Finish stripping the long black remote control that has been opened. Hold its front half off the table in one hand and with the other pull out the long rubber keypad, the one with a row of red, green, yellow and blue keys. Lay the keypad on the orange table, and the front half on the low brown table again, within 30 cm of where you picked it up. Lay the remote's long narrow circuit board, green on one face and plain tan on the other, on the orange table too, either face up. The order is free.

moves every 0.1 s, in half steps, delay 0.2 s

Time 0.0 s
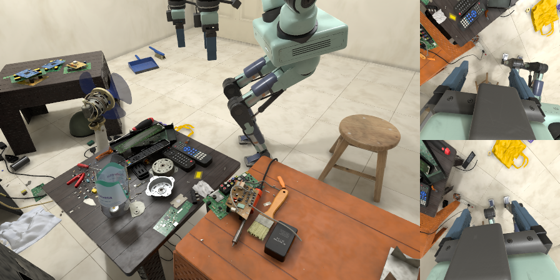C538 R465596536500600500490500599094e510499582 L496583469500600500490500599094e554480486

hold
R500504500 L500504500
R500514500e500514500 L500514500e500514500
R500528500e500528500 L500528500e500528500
R500544500e500544500 L500544500e498544501
R502554499e497552499 L500554500e496550501
R500564500e497556497 L500564500e491556499
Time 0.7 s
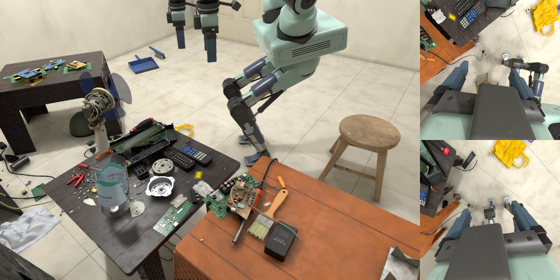C538 R465598536500600500490500599094e510501582 L496586469500600500490500599094e554482486

R500560500e495556498 L500560500e494554500
R498554501e496552499 L500554500e496552501
R498550501e496550501 L498548501e499550503
R498548501e497548503 L498546501e501550502
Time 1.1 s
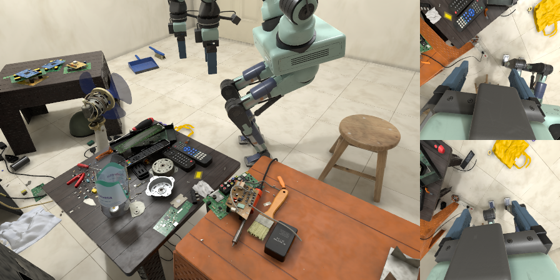C538 R465609536500600500490500599094e510510582 L496596469500600500490500599094e553491486

R500548500e497548503 L500548500e501550502
R500546500e497548503 L500548500e501550502
R500546500e496548501 L500548500e501550502
R498546501e496548501 L499546498e499550503
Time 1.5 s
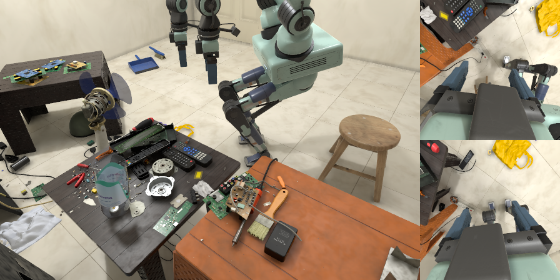C538 R465617536500600500490500599094e509519582 L496605469500600500490500599094e553500486

R500546500e496546501 L499546498e501548502
R500546500e494544502 L500546500e499546503
R502546499e494542502 L501546502e498544501
R500540500e496538501 L503540501e501540502
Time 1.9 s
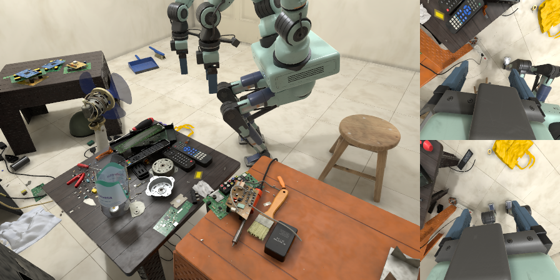C538 R465626536500600500490500599094e508527582 L496613469500600500490500599094e553509487

R502532499e498530501 L502532499e503534501
R500518500 L500518500
L500508500
R500502500
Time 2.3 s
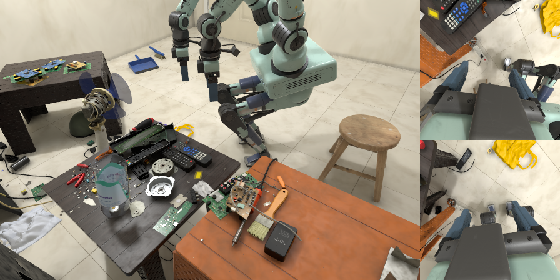C538 R465633536500600500490500599094e508534583 L496621469500600500490500599094e553517487

hold
hold
hold
L476504494499492503500
L449508489496482508500
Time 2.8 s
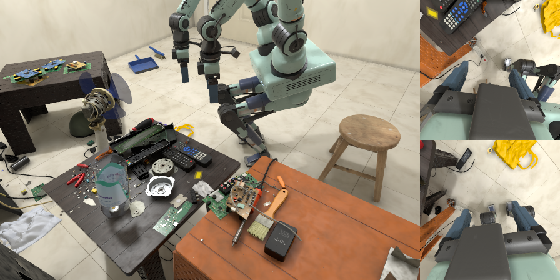C538 R465634536500600500490500599094e508535583 L496622469500600500490500599094e553517487

L412512479492470513500
L387514475492462518500
L370516470490458520500
L363518469489456523500
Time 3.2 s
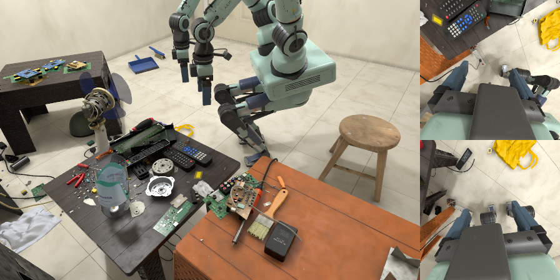C538 R465634536500600500490500599094e508535583 L486623467495600497478502597094e548519486

L361518467487454524500
L363518467487452524500
L367516467489454523500
L378514470490458520500
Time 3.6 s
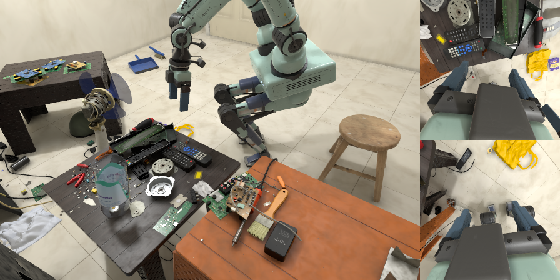C538 R465634536500600500490500599094e508535583 L462626461484598488452503587094e534527484

L401510474492468518500
L430508483494476513500
L462504488
L483502495
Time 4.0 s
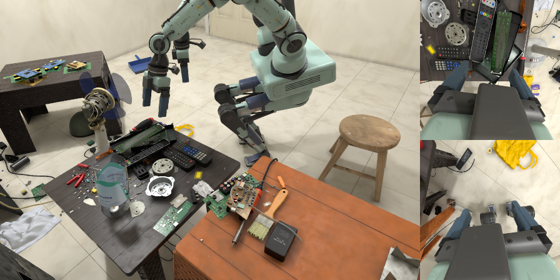C538 R465634536500600500490500599094e508535583 L442629456477595478432501573094e520537486

hold
hold
hold
L484518491496498508461
L464540483491498516500
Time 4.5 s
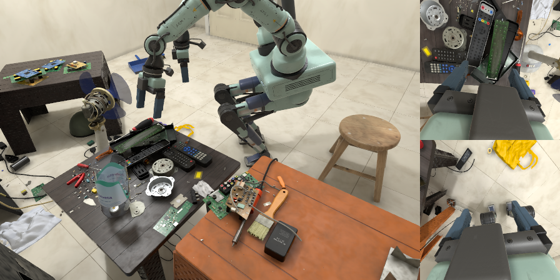C538 R465634536500600500490500599094e508535583 L438629455476594476429500570094e517540487

L444566475487498522500
L437576472484498527500
L444572475487498522500
L459560481491500516500
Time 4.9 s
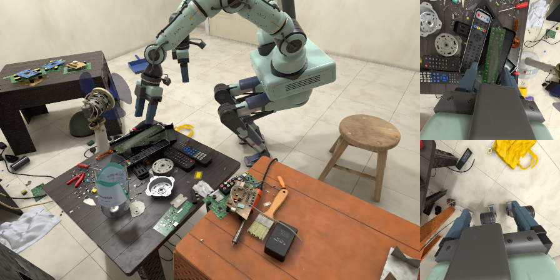C538 R465634536500600500490500599094e508535583 L432637452468590471428497570055e513544488

L473546484495500510500
L484542486
L489540487
L492538490
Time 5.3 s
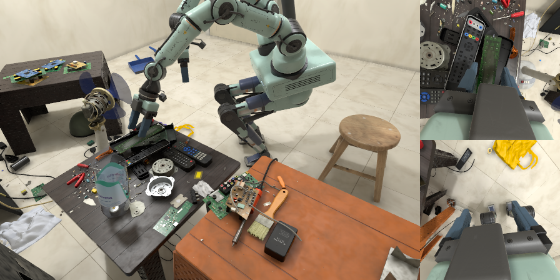C538 R465634536500600500490500599094e508535583 L425647449460585466428494569055e506553490

L494524494
hold
hold
hold
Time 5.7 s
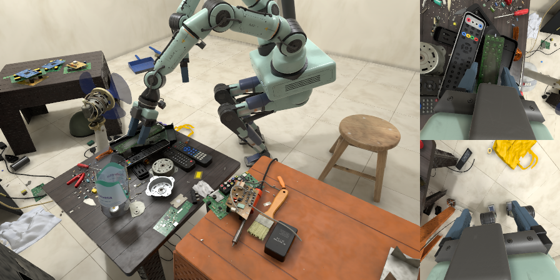C538 R465634536500600500490500599094e508535583 L423653447459585466428493569055e503559489

L500500500500500500497
hold
L500500500500500500497
hold
L500500500500500500497
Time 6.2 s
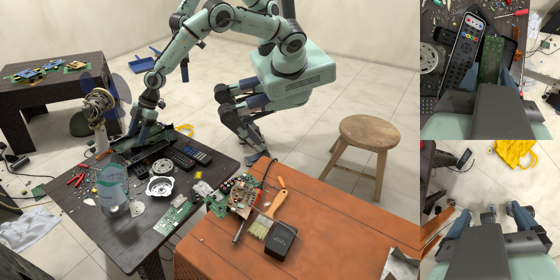C538 R465634536500600500490500599094e508535583 L423653447459585466428493569052e503559489

hold
L500500500500500500497
hold
L500500500500500500497
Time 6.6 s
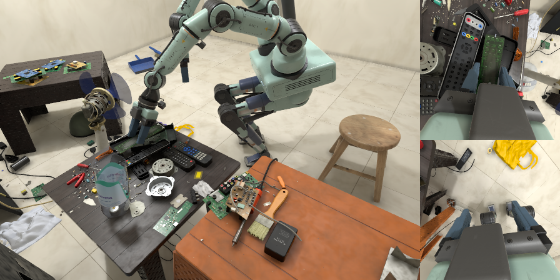C538 R465634536500600500490500599094e508535583 L423653447459585466428493569047e503559489

hold
hold
L500500500500500500497
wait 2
L504472505
L512442509
L529416502500498500500
L551414488499494498500
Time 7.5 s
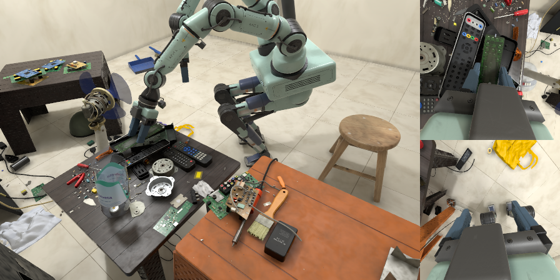C538 R465634536500600500490500599094e508535583 L424651448459585466428493569045e504558489

L581432458499488498500
L605454432499482498500
L622472413499480498500
L627476410499478498500
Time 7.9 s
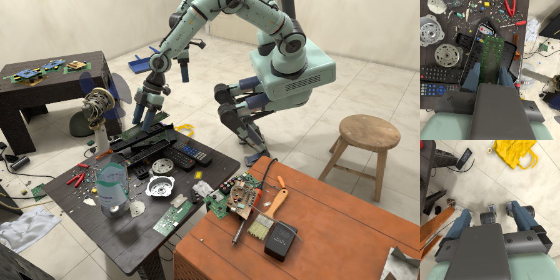C538 R465634536500600500490500599094e508535583 L434637444461585464425494566045e511545490

L627476410499478498500
L627478410499478498500
L629480409499478498500
L627482411499478498500
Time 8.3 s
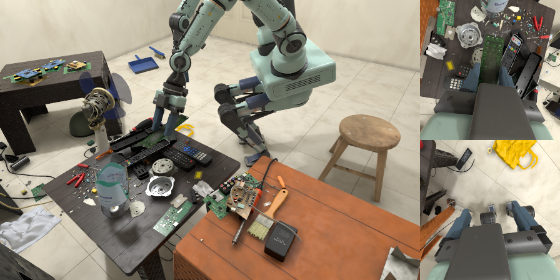C538 R465634536500600500490500599094e508535583 L456632428467585459417495556045e522536485

L630484413499478498500
L630486413499478498500
L631490414499478498500
L633494416501478496500
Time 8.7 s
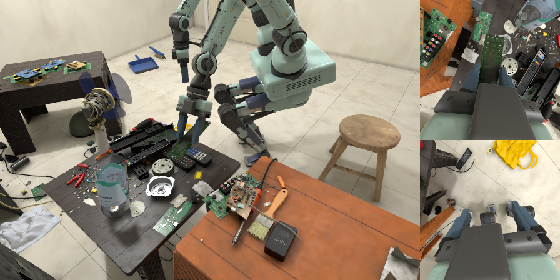C538 R465634536500600500490500599094e508535583 L479629412474585454410496544045e532531480

L634498418501478496500
L634500418499478498500
L635504419499478498500
L637506419499478498500
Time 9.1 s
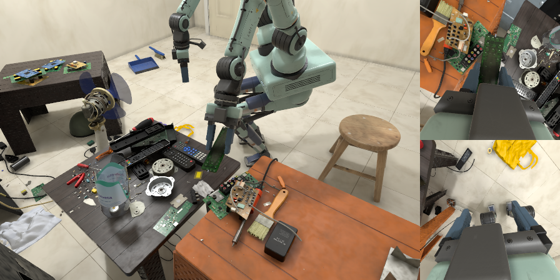C538 R465634536500600500490500599094e508535583 L503628397482585451405498531045e541529475

L637508421499478498500
L640510422499476498500
L640510422497476499500
L639514424499478498500
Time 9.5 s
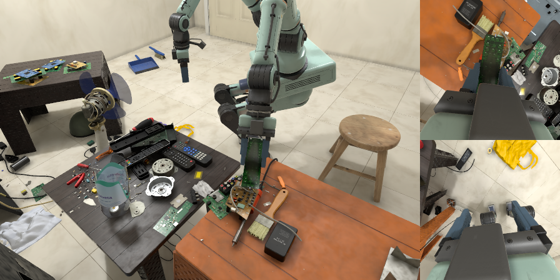C538 R465634536500600500490500599094e508535583 L526630382489585449402498518045e548531468

L628522426499480498500
L613534429499482498500
L578558440497486499500
L544576452
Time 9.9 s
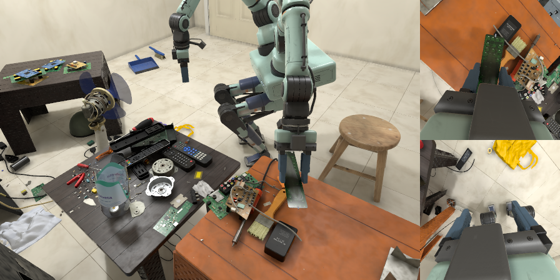C538 R465634536500600500490500599094e508535583 L550633369497585448400499505045e556536460

L516574467
L504558477
L500540489
L499530496
